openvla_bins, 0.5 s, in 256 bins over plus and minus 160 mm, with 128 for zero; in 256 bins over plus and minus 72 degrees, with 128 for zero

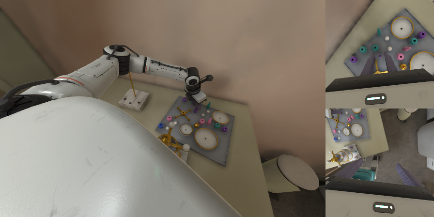R 308 78 53, 0 66 75, 71 53 -46, 128. L 213 -13 677, 34 49 81, 45 67 -59, 34. Base. Head 45 49. Camera 565, 0 -66 -75

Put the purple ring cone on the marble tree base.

128 128 128 128 128 128 255 128 139 141 128 128 128 2 128 128 128 128 128
